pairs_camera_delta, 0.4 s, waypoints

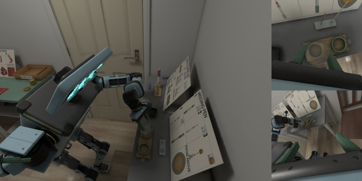R -345 276 419, 74 25 62, 10 88 -47, 110. L 61 207 840, 42 84 34, -57 54 -62, 56. Base. Camera 782, -5 -78 -62

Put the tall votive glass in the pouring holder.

R: position x=+0 y=+0 z=+0 | L: position x=+2 y=+21 z=+10 rotation rx=-0.1 ry=+0.0 rz=-0.1 grip=-8 | base forward=+0 left=+0 turn_left=+0.0
